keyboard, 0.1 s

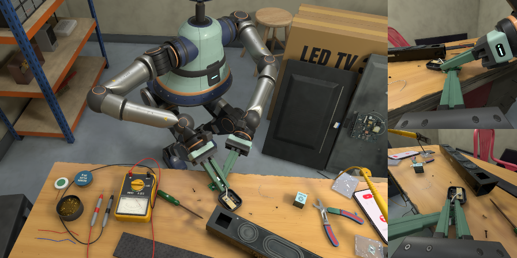R 91 772 470, 54 48 -69, -79 0 -61, 11. L 97 779 516, -45 20 -87, -89 -1 46, 0. Camera 1521, 0 74 68, 100 0 0

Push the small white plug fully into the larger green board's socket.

R> x4 L> f1
